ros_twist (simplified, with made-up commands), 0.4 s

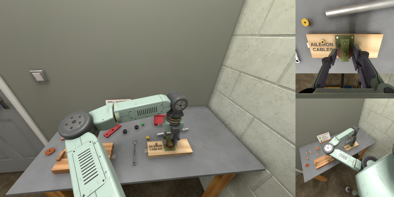R 613 -116 73, 0 0 -100, 8 -100 0, 40. Base. Camera 246 0 548, 86 0 -51, 0 -100 0

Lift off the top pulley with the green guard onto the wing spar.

twist: {linear: {x: 0.000, y: -0.002, z: 0.045}, angular: {x: 0.00, y: 0.00, z: 0.00}}
gripper: {position: 0.036}
cmd_vel: {linear: {x: 0.000, y: 0.000}, angular: {z: 0.000}}
